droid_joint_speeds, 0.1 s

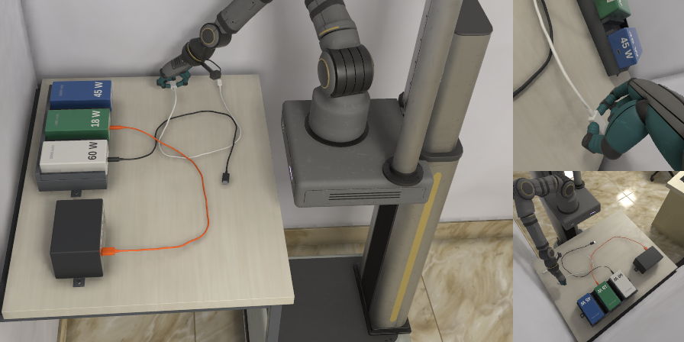R joints 78 53 37 106 -14 -3 -62, 439 -309 37, 5 -29 -96, 99 14 1, 6, tips 14 25 90, 15 51 91, 5 36 55. Torso joints 574. Base. Camera 413 1276 1281, -10 -71 -70, -99 9 5

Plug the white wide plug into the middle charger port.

[0.08, -0.17, 0.36, 0.43, -0.18, 0.06, -0.09, 1.00, 0.000, 0.000, 0.000, 0.000, 0.000, 0.000, 0.000, 0.000, 0.000, 0.000, 0.000, 0.000, 0.00]
